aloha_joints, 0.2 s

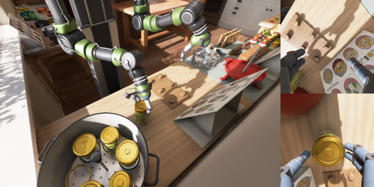R joints -23 -4 99 -20 -62 -148, 479 -89 130, -1 -1 -100, -100 9 1, 78, tips 0 -48 146, 12 47 147, -12 47 147. L joints 2 -4 119 -20 -80 -151, 479 275 242, 0 0 -100, 83 56 0, 100, tips 0 59 145, 12 -58 147, -12 -58 147. Torso joints 792. Base. Camera 787 -332 641, -54 41 -73, 62 79 -2
[0.043, -0.071, 2.073, -0.348, -1.389, -2.637, 0.79, 0.000, 0.059, 0.145, 0.012, -0.058, 0.147, -0.012, -0.058, 0.147, -0.399, -0.062, 1.735, -0.352, -1.077, -2.581, 0.62, 0.000, -0.048, 0.146, 0.012, 0.047, 0.147, -0.012, 0.047, 0.147, 0.792, 0.000, 0.000, 0.000]

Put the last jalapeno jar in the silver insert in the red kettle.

[0.043, -0.071, 2.072, -0.349, -1.388, -2.637, 0.79, 0.000, 0.059, 0.145, 0.012, -0.059, 0.147, -0.012, -0.059, 0.147, -0.350, -0.086, 1.758, -0.140, -0.981, -2.926, 0.62, 0.000, -0.048, 0.146, 0.012, 0.046, 0.147, -0.012, 0.047, 0.147, 0.792, 0.000, 0.000, 0.000]
